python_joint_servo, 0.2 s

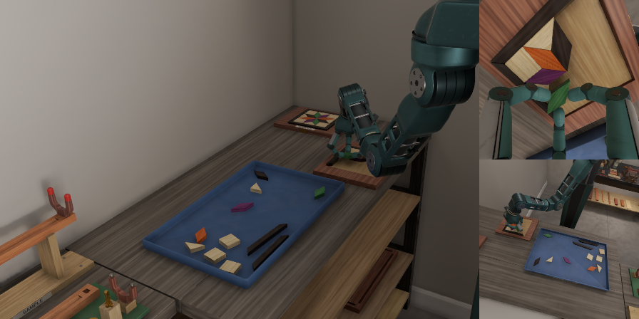R joints 43 31 87 -15 -81 -159, 438 -374 37, 0 1 -100, -40 92 0, 30, tips 0 -24 136, 20 12 136, -20 12 136. Torso joints 664. Base. Camera -191 1090 791, 53 -73 -43, -82 -57 -5
arm.servo_j([0.755, 0.542, 1.527, -0.258, -1.421, -2.779])
arm.gripper.move(0.030)
arm.move_thumb(0.000, -0.024, 0.136)
arm.move_index(0.020, 0.012, 0.136)
arm.move_middle(-0.020, 0.012, 0.136)
torso.move(0.664)
base.move(0.000, 0.000, 0.000)

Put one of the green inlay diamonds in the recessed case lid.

arm.servo_j([0.763, 0.536, 1.521, -0.258, -1.406, -2.782])
arm.gripper.move(0.027)
arm.move_thumb(0.000, -0.022, 0.135)
arm.move_index(0.019, 0.011, 0.135)
arm.move_middle(-0.019, 0.011, 0.135)
